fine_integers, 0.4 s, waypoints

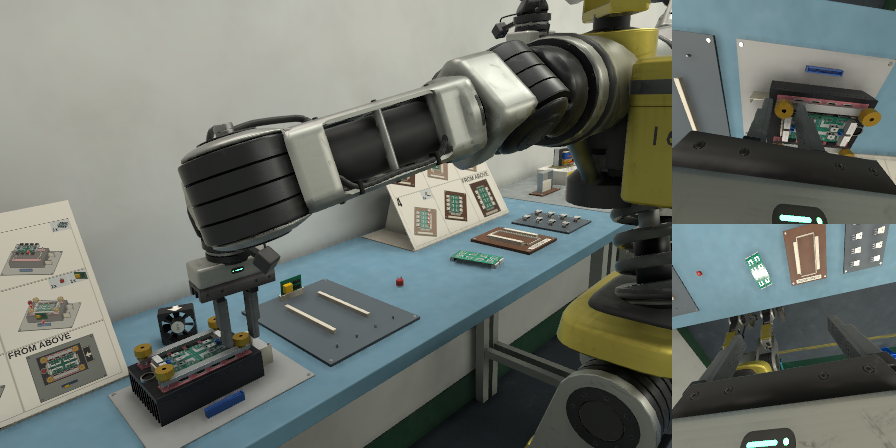R 298 -286 362, 0 0 -100, 0 -100 0, 110. L 368 399 78, 1 0 -100, 13 99 0, 31. Base. Camera -232 709 428, 73 -62 -28, -66 -75 -7
29816,-28571,36177,-31415,2,0,11000,36802,39925,7830,2055,31284,9,3056,0,0,0

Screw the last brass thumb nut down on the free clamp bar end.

29816,-28568,36155,-31414,2,0,11000,36793,39933,7899,-12683,28682,70,3055,-65,-4,1
